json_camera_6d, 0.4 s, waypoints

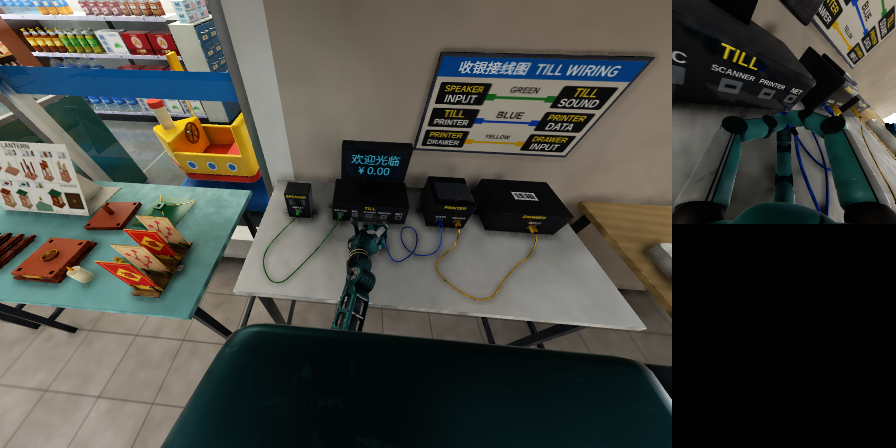R 166 14 795, 65 -47 59, 76 43 -49, 2, tips 0 -5 147, 10 6 151, -10 6 150. Base. Head -85 50. Camera 1488, 0 -64 -77
{"arm": {"position": [0.166, 0.014, 0.795], "rotation": [0.023, -0.768, -0.640, 0.757, 0.432, -0.490], "gripper": 0.002, "thumb": [0.000, -0.005, 0.147], "index": [0.010, 0.006, 0.151], "middle": [-0.010, 0.006, 0.150]}, "base": [0.000, 0.000, 0.000], "head": [-1.483, 0.871]}

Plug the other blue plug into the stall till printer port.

{"arm": {"position": [0.166, 0.013, 0.804], "rotation": [0.025, -0.769, -0.639, 0.759, 0.431, -0.488], "gripper": 0.008, "thumb": [0.000, 0.005, 0.141], "index": [-0.014, -0.008, 0.133], "middle": [0.013, -0.008, 0.134]}, "base": [0.000, 0.000, 0.000], "head": [-1.482, 0.871]}
